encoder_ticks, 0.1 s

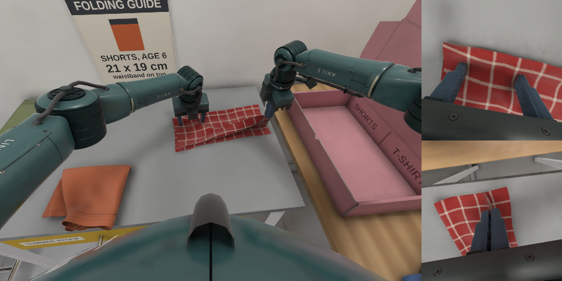R joints 81 27 -94 61 -96 74 -65, 607 -192 858, 11 1 -99, -97 -20 -11, 2. L joints 75 3 -97 40 -107 65 -124, 637 69 796, 25 5 -97, 21 -98 0, 69. Torso joints 390. Base. Head 0 50. Camera 106 0 1313, 64 0 -76, 0 -100 0
2972,2350,982,2746,952,2891,1303,2,2900,2079,948,2506,831,2785,635,69,390,0,0,2048,2048,2616

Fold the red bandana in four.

2985,2359,988,2762,943,2882,1312,3,2899,2080,949,2505,831,2782,634,69,390,0,0,2048,2048,2616
